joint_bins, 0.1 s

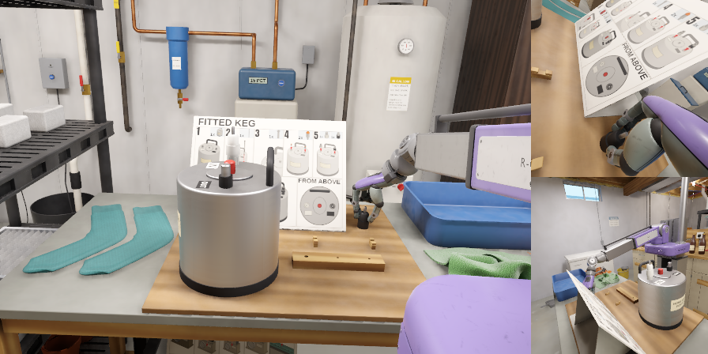R joints -3 77 238 33 -54 -61, 809 131 47, 0 0 -100, 65 76 0, 21, tips 15 27 122, 24 64 123, 7 63 123, -9 31 79, -18 32 71. Torso joints 712. Base. Camera -218 324 490, 94 7 -32, 8 -100 3

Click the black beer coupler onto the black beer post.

128 128 128 128 128 128 54 128 128 128 128 127 127 128 128 128 128 128 128 128 128 128 128 128 128 128
